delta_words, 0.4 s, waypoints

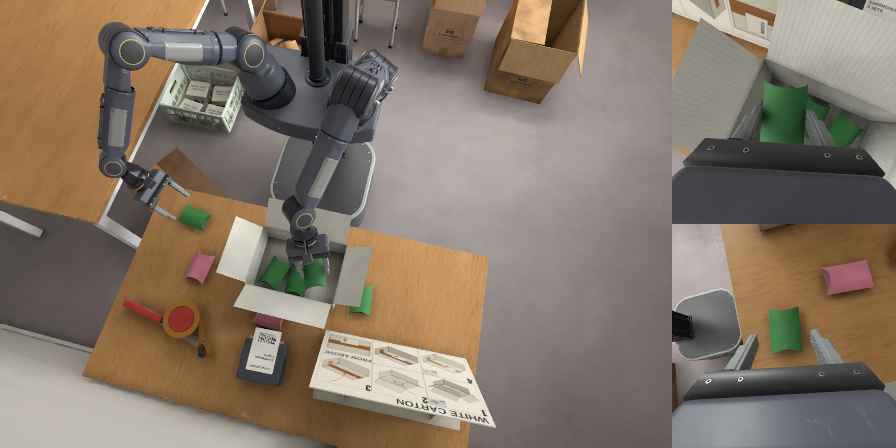R -508 1139 484, 53 82 -23, -40 1 -92, 75. L -70 1094 259, 13 88 -46, -99 9 -11, 62. Base. Camera 1226, -1 94 35, 100 1 0

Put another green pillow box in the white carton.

R right 22 down 51 near 9 ccw 1 close 3 L right 7 down 66 near 7 close 2 B500500500
